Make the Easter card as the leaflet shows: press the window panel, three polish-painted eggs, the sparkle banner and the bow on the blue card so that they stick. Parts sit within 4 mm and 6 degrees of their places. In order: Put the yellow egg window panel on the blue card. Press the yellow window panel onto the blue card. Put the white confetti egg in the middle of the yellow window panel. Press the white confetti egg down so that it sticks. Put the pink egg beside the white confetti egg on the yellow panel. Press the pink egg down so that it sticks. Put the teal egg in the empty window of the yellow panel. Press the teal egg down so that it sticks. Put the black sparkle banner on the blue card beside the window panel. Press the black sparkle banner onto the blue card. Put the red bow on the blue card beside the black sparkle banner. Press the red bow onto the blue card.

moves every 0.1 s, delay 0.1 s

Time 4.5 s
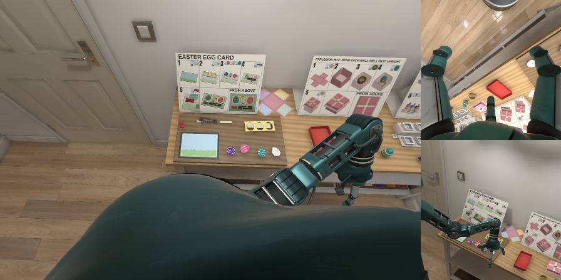C562 R602669299500600500468500595148t500416653i573542653m427542653e543622278

hold
B505500500
B517500500
B532500499
B544500499
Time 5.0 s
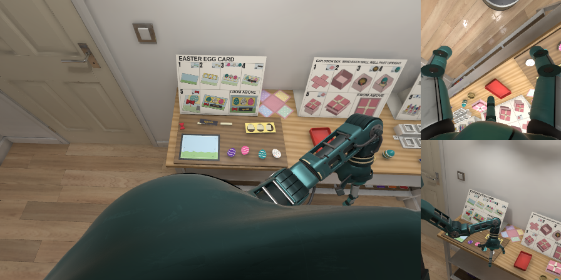C562 R601669300500600501468499595148t500416653i573542653m427542653e543623279

B552500499
B554500499
B550500498
B540500498
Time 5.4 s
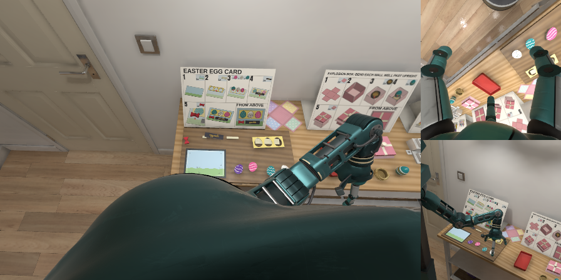C563 R602669298500600500468500595148t500416653i573542653m427542653e544622276

B525500499
B510500500
hold
hold
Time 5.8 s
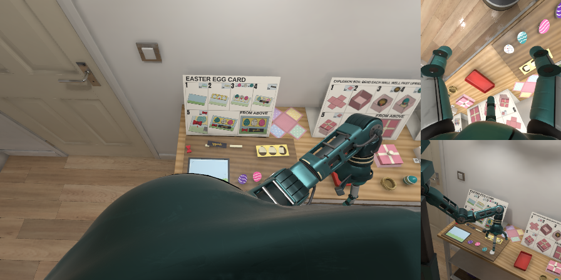C563 R602669298500600500468500595148t500416653i573542653m427542653e543622277

hold
hold
hold
hold
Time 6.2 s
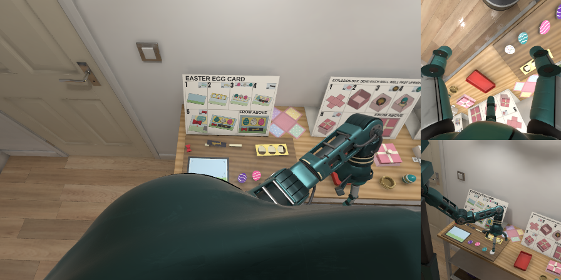C562 R602669299500600500468500595148t500416653i573542653m427542653e543622278

hold
hold
hold
hold
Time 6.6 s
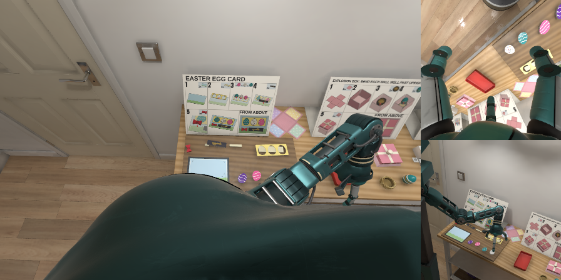C562 R602669299500600500468500595148t500416653i573542653m427542653e543622278

hold
hold
hold
hold
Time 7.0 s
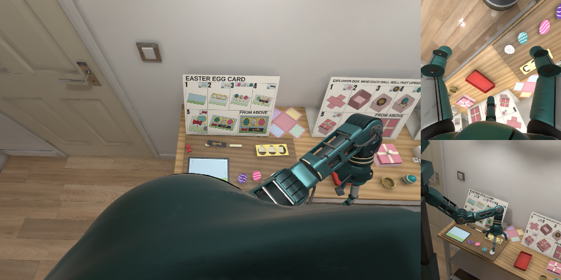C562 R602669299500600500468500595148t500416653i573542653m427542653e543622278

hold
hold
hold
R497503506500493500500t500503500i497498500m503498500
R494506512500486500500t500509500i493496500m507496500
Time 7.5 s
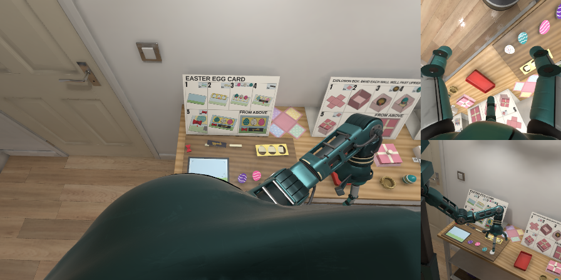C562 R602669299500600500466500594148t500416653i573542653m427542653e542623278

R492508516500483500500t500512500i490494500m510494500
R491508518500482500500t500510500i491495500m509495500
R491508517500482500500t500507500i491495500m509495500
R491508517500481500500t500505500i491495500m509495500
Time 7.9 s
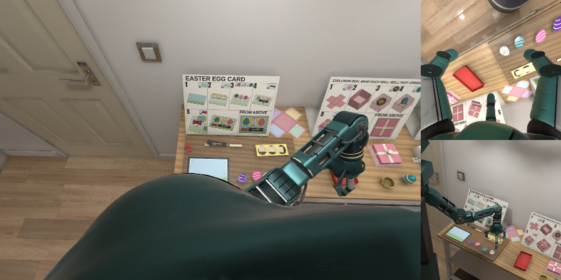C562 R598672306500600500443500582126t500429653i562536653m438536653e537625280

R492508517501481500500t500505500i491495500m509495500
R492509517501481500500t500506500i491495500m509495500
R492509517500482499500t500507500i491495500m509495500
R491508517500482499500t500508500i490494500m510494500
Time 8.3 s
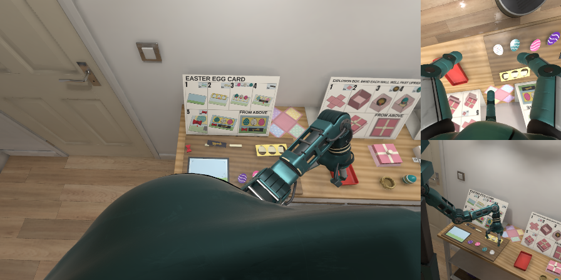C562 R595676314500600500422500563105t500436653i551530653m449530653e533628280

R491508517500481500500t500508500i490494500m510494500
R492508517501481500500t500508500i490494498m510494498
R492509517501482500500t500508499i490494492m510494492
R491509517500482500500t500508500i490494488m510494488
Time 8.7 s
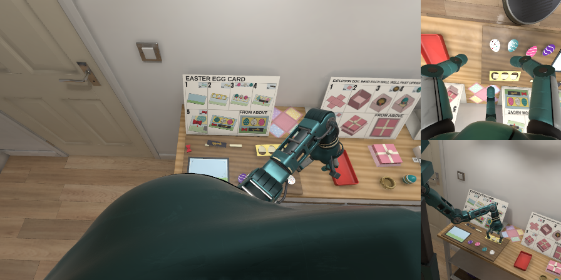C562 R591680321500600500408500538080t500445653i539523652m461523652e529630280

R492508517500481500500t500510499i489494486m511494486
R492508517501481500500t500512493i490494491m510494491
R492508517501482500500t500512489i491495495m509495495
R491509517500482500500t500512486i492495499m508495499
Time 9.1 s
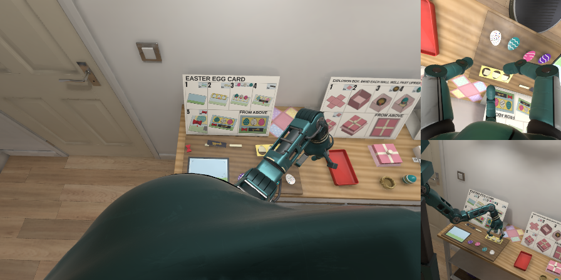C562 R588683328500600500401500514054t500457651i527516638m473516638e527630281

R491509517500481500500t500511490i495497499m505497499
R492508517501481500500t500509495i495497500m505497500
R492508516501481500500t500507499
R491508517501482500500t500505500i498499500m502499500
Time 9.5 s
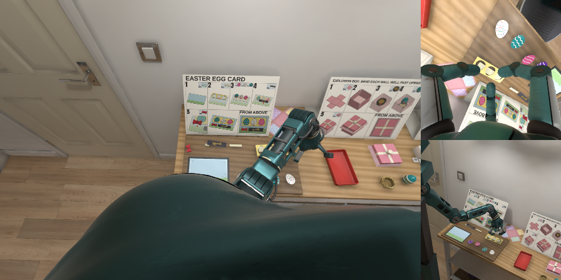C562 R584687335500600500401500485033t500471637i520511637m480511637e525631282

R491509517500482500500t500505500
R492508517500482500500t500503499i499499499m501499499
R493507515501483500500t500504498i496498498m504498498
R494506513501486500500t500502500i500500499m500500499
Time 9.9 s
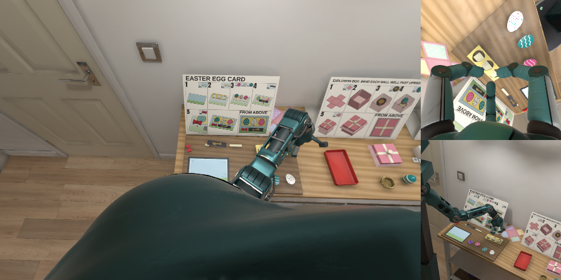C562 R580691344500600499410499456025t500478637i517510636m483510636e525630284

R497503507501492500500t500502499i498499499m502499499
R499501502t500501501i502501501m498501501
hold
R500500500500500500500
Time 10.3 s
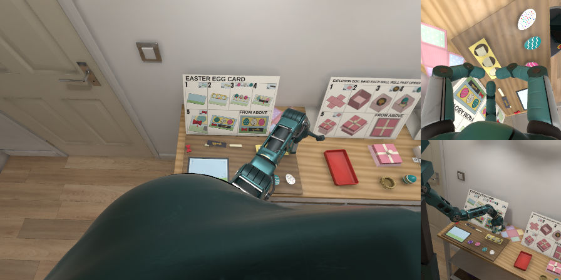C562 R579692346500600500416500446022t500480636i516509635m484509635e525630284

hold
hold
R500504500e499505499
R500511500e499512499
R500519500e499519500
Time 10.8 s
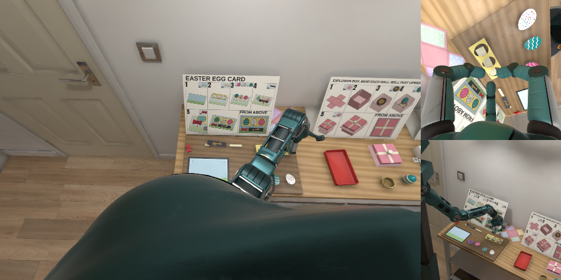C562 R579692346500600500416500446024t500480637i517510636m483510636e525630284

R500524500e500522500
R500528500e500522500
R500524500e500521500
R500521500e499521500
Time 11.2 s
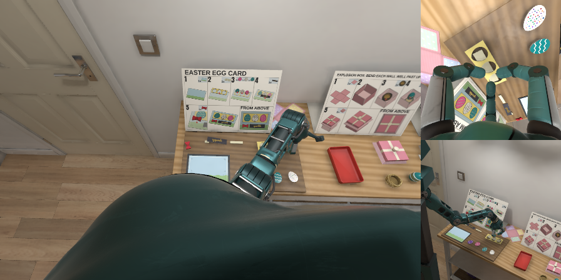C562 R579694346500600500416500446024t500480637i517510636m483510636e525631284

R500520500e499522499
R500521500e499522499
R500519500e499522499
R500514500e499521499
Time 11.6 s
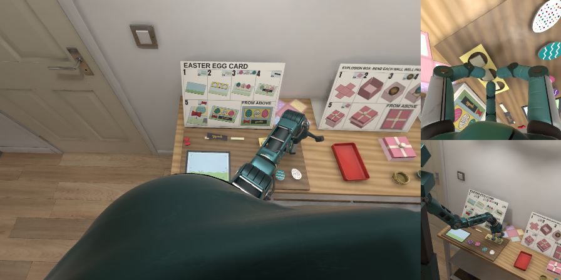C562 R579694346500600500416500446024t500480637i517510636m483510636e525631284

R499507500
hold
hold
hold
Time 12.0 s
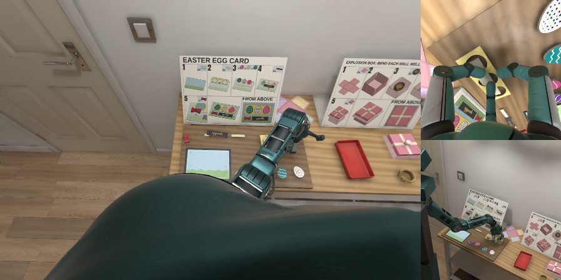C562 R579692346500600500416500446024t500480637i517510636m483510636e525630284

hold
R501506500
R502512500
R501514500500500499500
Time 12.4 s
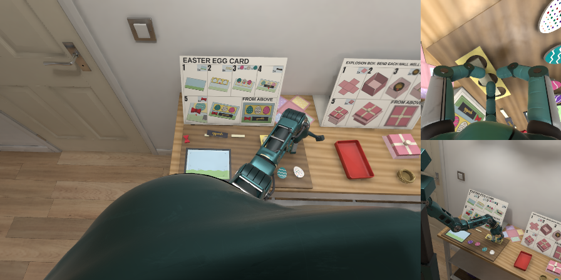C562 R579694346500600500416500446024t500480637i517510636m483510636e525629284

R500512500
R499507500
R500502500
hold
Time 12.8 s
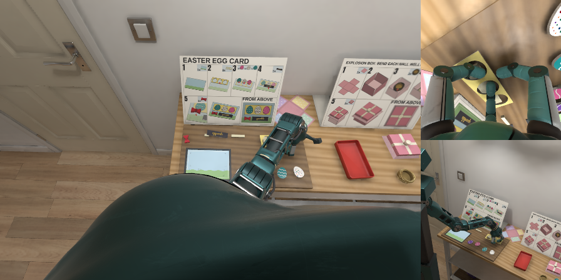C562 R579698346500600500416500446024t500480637i517510636m483510636e525629285

Rt500503500i498499500m502499500
Rt500505500i496498500m504498500
Rt500505500
Rt500505500i496498500m504498500
Rt500504500i496498500m504498500
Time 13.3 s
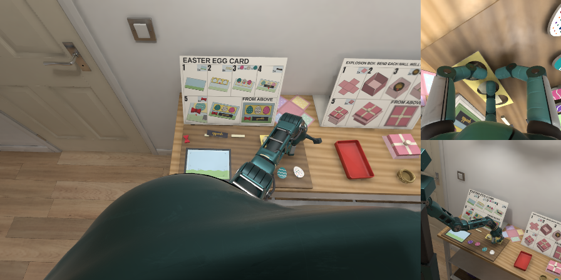C562 R579698346501600500416500446016t500485637i514508636m486508636e525629285

Rt500504500i496498500m504498500
Rt500501498i498499498m502499498
Rt500502497i495497496m505497496
hold
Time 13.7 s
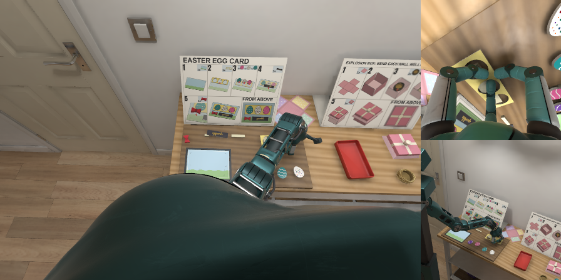C562 R579698347501600500416501446013t500486638i513508638m487508638e525629285

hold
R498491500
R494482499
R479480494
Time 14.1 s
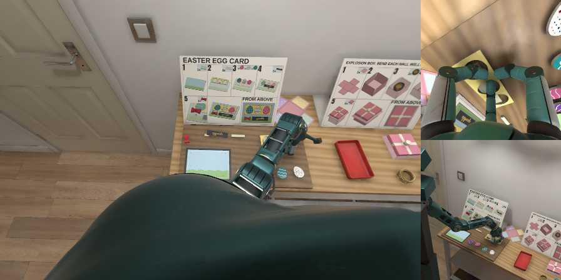C562 R579697346500600500415500447013t500486637i513508637m487508637e525630284

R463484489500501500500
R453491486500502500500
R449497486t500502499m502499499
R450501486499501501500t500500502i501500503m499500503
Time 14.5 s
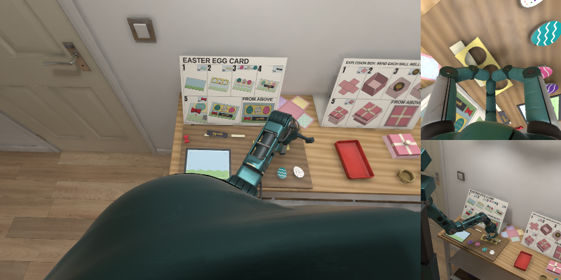C562 R565690342501600501415501448005t500488635i509505634m491505634e515637277

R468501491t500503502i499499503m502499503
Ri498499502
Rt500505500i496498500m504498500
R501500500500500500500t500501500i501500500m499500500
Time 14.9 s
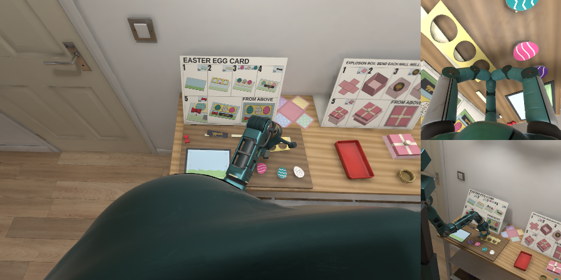C562 R552690339501600500414501448002t500491637i508505637m492504637e508641271

R504499501500499500500t500493500i506504500m493504500
R510500502500497500500t500488501i510506500m490506500
R517503504500494500500t500489500m491505500
R521507505500493500500
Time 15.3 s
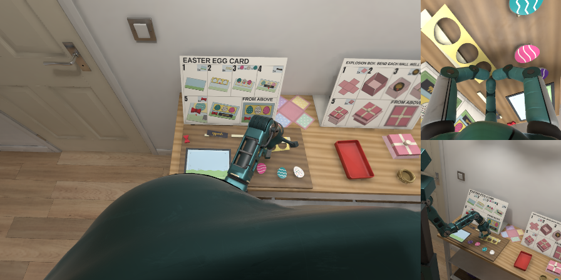C562 R554690339501600500415500447012t500486637i512507636m488507637e509640271

R516509504500495501500t500498499i502501500
R507511502500497501500
R501508500
R499503499
